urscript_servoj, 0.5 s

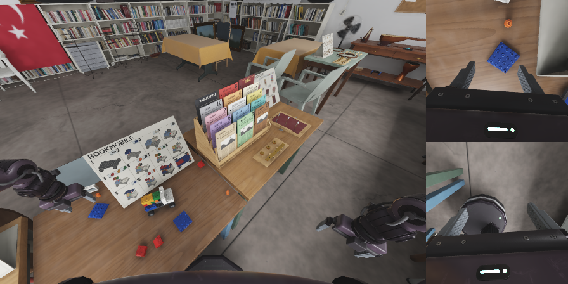R joints 62 108 -95 123 -58 -9 -39, 236 -450 104, -1 0 -100, -63 -77 0, 110. L joints 95 90 -120 86 -61 1 -65, 366 565 93, 6 1 -100, 47 -88 2, 78. Torso joints 764. Base. Head 0 46. Camera 133 0 717, 70 0 -72, 0 -100 0
servoj([1.0858, 1.8934, -1.6658, 2.1493, -1.0188, -0.1596, -0.6821]) # right
rq_move(0) # right
servoj([1.6537, 1.5645, -2.0886, 1.5080, -1.0732, 0.0230, -1.1272]) # left
rq_move(74) # left
set_torso([0.764])
set_base([0.000, 0.000, 0.0000])
set_head([-0.0009, 0.7980])

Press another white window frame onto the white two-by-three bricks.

servoj([1.5634, 1.2299, -2.1813, 0.9828, -0.9718, 0.3187, -0.8783]) # left
set_head([0.0011, 0.8004])
